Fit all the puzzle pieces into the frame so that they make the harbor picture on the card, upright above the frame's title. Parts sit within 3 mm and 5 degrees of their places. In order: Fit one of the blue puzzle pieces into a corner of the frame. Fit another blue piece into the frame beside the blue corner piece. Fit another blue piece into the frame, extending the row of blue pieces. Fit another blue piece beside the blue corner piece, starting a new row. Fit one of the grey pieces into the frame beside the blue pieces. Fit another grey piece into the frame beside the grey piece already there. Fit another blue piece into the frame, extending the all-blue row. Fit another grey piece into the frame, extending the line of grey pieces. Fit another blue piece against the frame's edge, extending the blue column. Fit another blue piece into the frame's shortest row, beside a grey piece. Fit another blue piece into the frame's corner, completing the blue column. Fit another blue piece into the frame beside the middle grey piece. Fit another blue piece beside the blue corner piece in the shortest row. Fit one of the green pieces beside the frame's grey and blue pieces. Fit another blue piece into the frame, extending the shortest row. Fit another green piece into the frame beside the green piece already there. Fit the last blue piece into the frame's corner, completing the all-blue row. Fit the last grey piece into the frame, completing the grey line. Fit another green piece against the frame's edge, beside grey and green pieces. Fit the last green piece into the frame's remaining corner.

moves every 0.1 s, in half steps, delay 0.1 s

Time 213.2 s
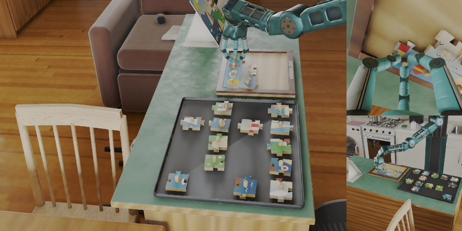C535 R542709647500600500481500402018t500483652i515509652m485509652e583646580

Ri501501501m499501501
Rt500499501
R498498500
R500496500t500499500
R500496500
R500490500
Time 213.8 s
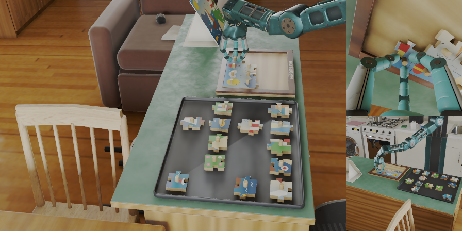C535 R542708647500600500481500402022t500480653i517510653m483510653e583646580

R500482500
R497474495
R492468487500498500500
R470472459502492500500
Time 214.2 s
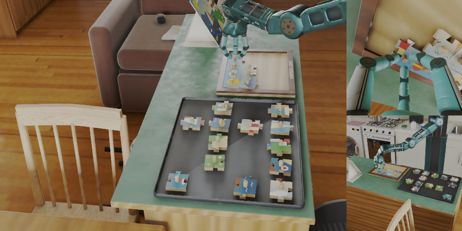C535 R542705647500600500481500402023t500480652i517510653m483510653e583646580

R446484420504486503500
R436494384506480501500
R439498365506478501500
R451502354504478501500
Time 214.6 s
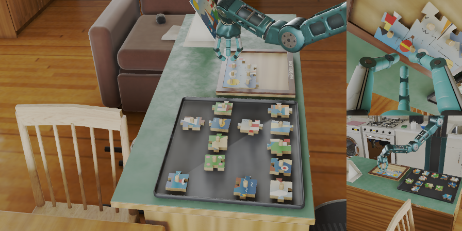C535 R533701632499600503490503401023t500480652i517510653m483510653e581655569

R463502350502478500500
R480502349500478500500
R492500349498478498500
R506500347496478497500
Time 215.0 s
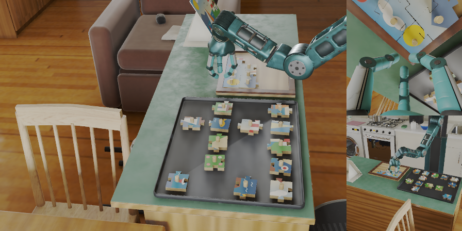C535 R524701600498600506507506400023t500480652i517510653m483510653e582668550

R521500347496476497500
R536500352496476499500
R550500356494476497500
R557500369494478497500
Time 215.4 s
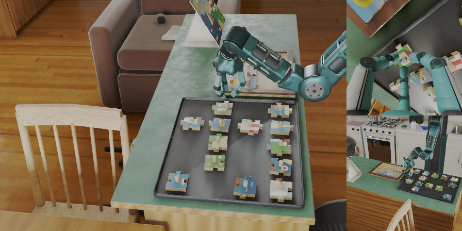C535 R528701568498600505524505403023t500480652i517510653m483510653e590677535

R561500388495480495500
R549506421495486495500
R532512454494492497500
R513516480496496497500
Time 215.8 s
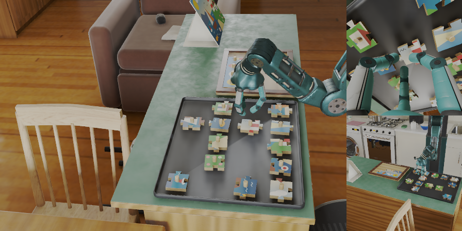C535 R540701544499600502537502407023t500480652i517510653m483510653e600683525

R503516494
R500512500
hold
hold
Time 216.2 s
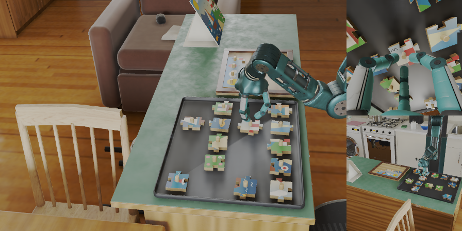C535 R542704541500600500539500408023t500480652i517510653m483510653e603684524

R500502500
R500514500
R500526500t500502500i498499500m502499500
R500528500t500502499i496498498m504498498
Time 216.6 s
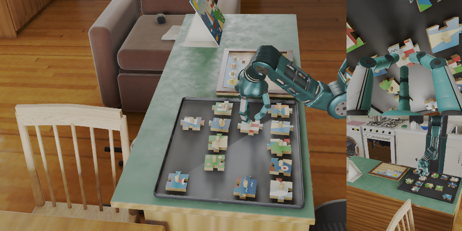C535 R542706541500600500539500408023t500480652i517510653m483510653e604684524

R500524500t500505498i492495496m508495496
R500514500t500504500i496498500m504498500
Rt500502501
Rt500502502i504502502m496502502
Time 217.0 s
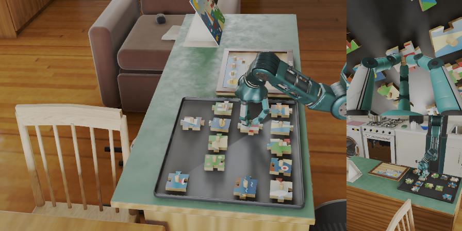C535 R542710541500600500539500408011t500485651i511507651m488507651e606685524

Rt500503501
Rt500501499i498499499m502499499
Rt500504498i492495497m508495497
Rt500506496i488493494m512493494
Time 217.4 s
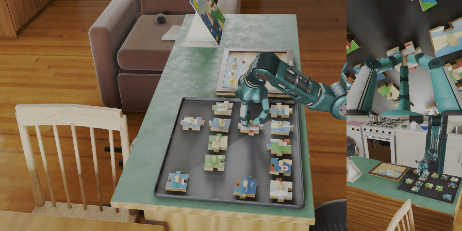C535 R542710541500600500539500408012t500487652i513507652m487507652e606685524

Rt500507497i489494495m511494495
Rt500506497
R500498500
R500484500
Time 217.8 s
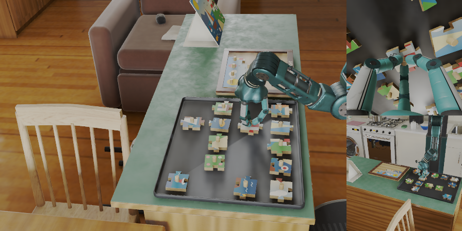C535 R542710541500600500539500408007t500488651i510506652m490506652e606685524

R498470500500500502500
R495456505499504504500
R492450515501514506500
R475458541503538521500
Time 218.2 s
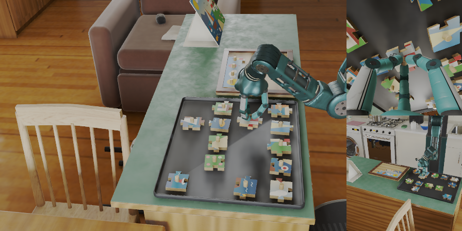C535 R542703542498600500537501407007t500488651i510506652m490506652e604684525

R457470566502562535500
R446480582501578543500
R441486590499584546500
R441490592494586552500
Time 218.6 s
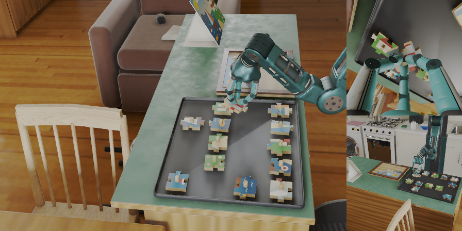C535 R532697556474596507490505401007t500488651i510506652m490506652e598682528

R443492592489586553500
R447494593483586554500
R449496593477584557500
R455496592470582558500
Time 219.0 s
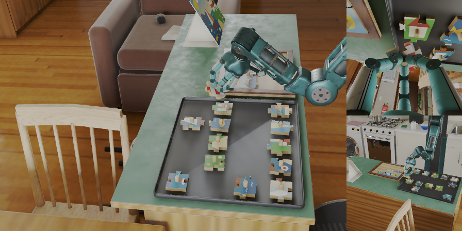C535 R519695577449583523435480426007t500488651i510506652m490506652e592679534

R459496593466580557500
R467498594461578554500
R475500593455578555500
R487498591447578552500
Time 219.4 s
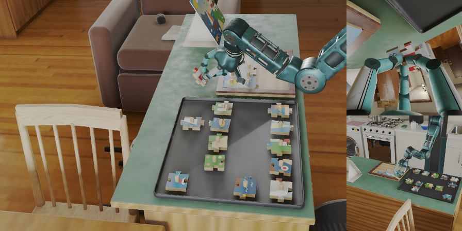C535 R510695597436567538424437481007t500488651i510506652m490506652e588674544

R500498587442576547500
R515498583438576543500i491494494m509493494
R528500579435578536500
R541498573432578530500
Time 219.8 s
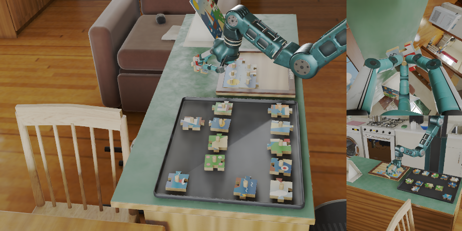C535 R511695616439563547458423549007t500488651i510506652m490506652e588669557

R552498567431580523500
R563498561433580514500
R572500556434582508500i491494495m509493495
R579504551435582500500i491493495m509493495
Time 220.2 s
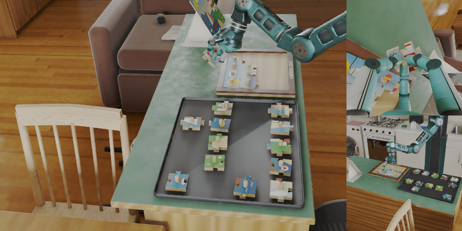C535 R524695630456579543510457589007t500488651i510506651m490506652e591663571

R585508548438584494500i491493495m509493495
R588510545441586488500i491493494m509493494
R589512541444584483500i491493494m509493494
R581512535453576480500i491493494m509493494
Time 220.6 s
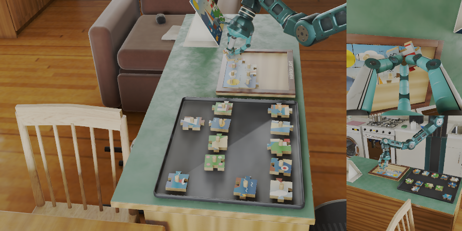C535 R542697639483596522564494576007t500488651i510506651m490506652e596655583

R570514530460564481500i491493494m509493494
R548518518476542488500i491493494m509493494
R525520508487522492500i491493495m509493495
R510520502i491493495m509493495
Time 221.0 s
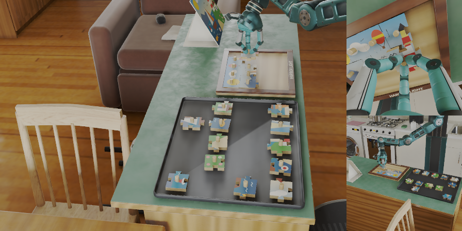C535 R556701644498600501589501546007t500488651i510506651m490506651e600646591

R502516500500502498500i491493495m509493495
R500510500i491493494m509492494
Ri491493494m509492494
Ri491493494m509492494
